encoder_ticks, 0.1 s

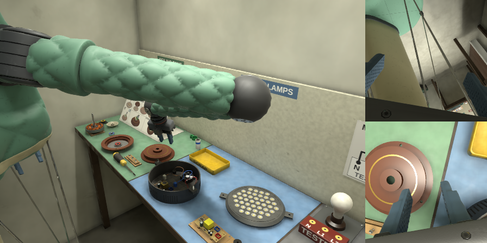R joints 68 66 -100 130 42 -66 -107, 580 -287 114, 36 2 -93, 5 -100 0, 41. L joints -42 34 6 131 71 -85 42, 243 277 -7, -16 -65 -74, 51 -70 50, 110. Torso joints 869. Base. Camera -295 -895 679, 79 46 -41, 50 -87 -2
2818,2799,912,3530,2521,1295,835,41,1566,2430,2117,3542,2854,1084,2521,110,869,0,0,2048

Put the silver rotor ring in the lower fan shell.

2813,2863,921,3528,2533,1317,834,41,1566,2430,2116,3542,2854,1083,2521,110,869,0,0,2048
